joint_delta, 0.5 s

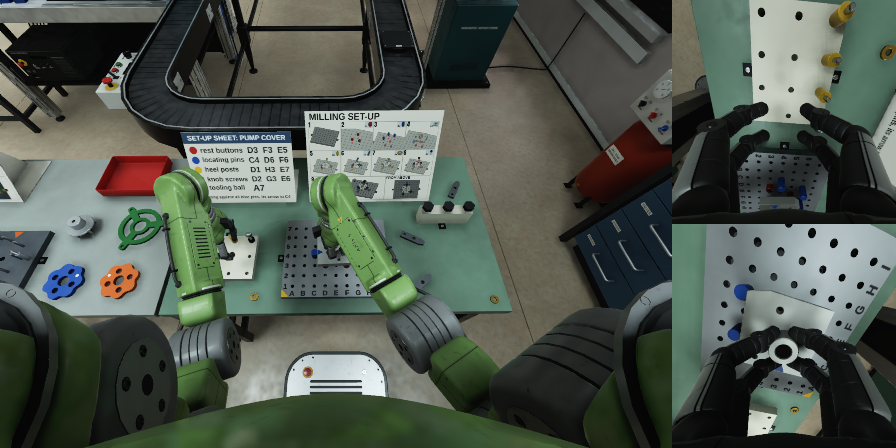R joints -30 -16 65 51 135 127 -36, 437 7 97, -1 -1 -100, -93 -36 1, 8, tips 20 -11 145, 18 12 146, -18 9 145, -18 -10 146. L joints 17 -24 63 70 126 140 -68, 430 305 120, 0 0 -100, 100 6 -1, 34, tips 18 25 147, 18 -26 147, -18 -25 146, -18 25 147. Torso joints 834. Base. Head 0 60. Camera 101 2 814, 50 0 -87, 0 -100 0

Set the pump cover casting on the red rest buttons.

R501500493505507490507492t499513494i500478489m500481491r500521489 L500500500500500500500499t500500500i500500500m500501500r500499500 B500500500 E500500
